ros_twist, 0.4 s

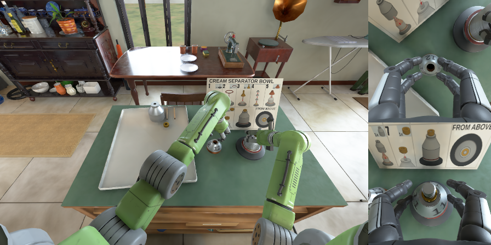R 594 -360 103, 70 4 -71, 4 -100 -2, 70, tips 19 -43 147, 18 42 146, -18 45 147, -18 -45 147. L 599 -169 109, 21 -19 -96, -65 -76 0, 30, tips 18 23 147, 18 -23 147, -18 -23 147, -18 23 147. Base. Camera 114 -2 692, 70 0 -72, 0 -100 0

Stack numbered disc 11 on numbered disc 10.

right_twist: {linear: {x: 0.000, y: 0.001, z: -0.002}, angular: {x: 0.00, y: 0.00, z: 0.00}}
right_gripper: {position: 0.070}
right_thumb: {thumb_x: 0.000, thumb_y: 0.000, thumb_z: 0.000}
right_index: {index_x: 0.000, index_y: 0.000, index_z: 0.000}
right_middle: {middle_x: 0.000, middle_y: -0.005, middle_z: -0.003}
right_ring: {ring_x: 0.000, ring_y: 0.005, ring_z: -0.002}
left_twist: {linear: {x: 0.001, y: -0.001, z: 0.000}, angular: {x: 0.00, y: 0.00, z: 0.00}}
left_gripper: {position: 0.029}
left_thumb: {thumb_x: 0.000, thumb_y: 0.000, thumb_z: 0.000}
left_index: {index_x: 0.000, index_y: 0.000, index_z: 0.000}
left_middle: {middle_x: 0.000, middle_y: 0.000, middle_z: 0.000}
left_ring: {ring_x: 0.000, ring_y: 0.000, ring_z: 0.000}
cmd_vel: {linear: {x: 0.000, y: 0.000}, angular: {z: 0.000}}
